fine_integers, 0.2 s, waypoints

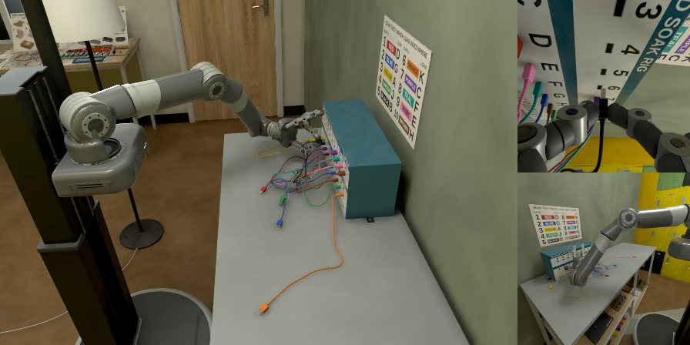R 725 282 154, 74 -67 8, -2 10 100, 5, tips 0 -16 176, 30 94 176, 0 12 178, -30 100 175. Base. Camera 510 -1015 893, 0 83 -55, 100 -4 -5
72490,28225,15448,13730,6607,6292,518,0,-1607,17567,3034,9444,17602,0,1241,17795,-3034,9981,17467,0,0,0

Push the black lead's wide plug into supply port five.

72752,28218,15447,13762,6547,6233,0,0,-1222,17453,3034,10282,17240,0,594,17543,-3034,10326,17221,-7,1,2
